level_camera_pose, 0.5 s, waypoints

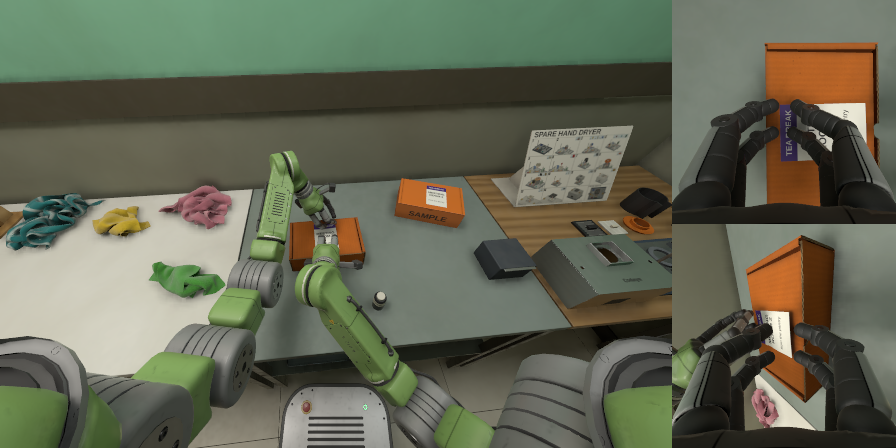R -19 578 385, 5 65 76, 2 76 -65, 23, tips 19 -20 146, 18 19 146, -18 19 146, -18 -19 146. L -25 597 524, 45 89 3, 8 0 -100, 12, tips 18 14 147, 18 -14 147, -18 -13 146, -18 12 147. Base. Head 0 50. Camera 698, 0 76 65, 100 0 0
R495644346505565576502576435023t500500500i500500500m500500500r500500500 L494649381545589503508500400012t500500500i500500500m500500500r500500500 B500500500 E500500

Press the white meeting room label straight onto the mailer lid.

R523634349515576563447560440045t500489501i500511500m500511500r500489500 L492644369520598502512500401024t500506500i500494500m500493501r500508500 B500501500
